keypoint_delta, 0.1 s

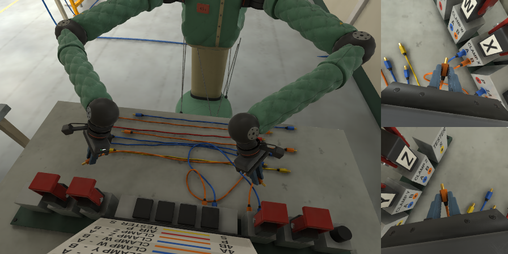R -340 641 333, -42 87 -27, -55 -1 83, 17. L 227 641 261, 36 86 -35, -71 0 -71, 17. Base. Camera 764, 1 81 59, 100 -1 0

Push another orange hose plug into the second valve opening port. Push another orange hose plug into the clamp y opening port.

R499500495505500500519501468 L473500498496500503476500474 B500500500
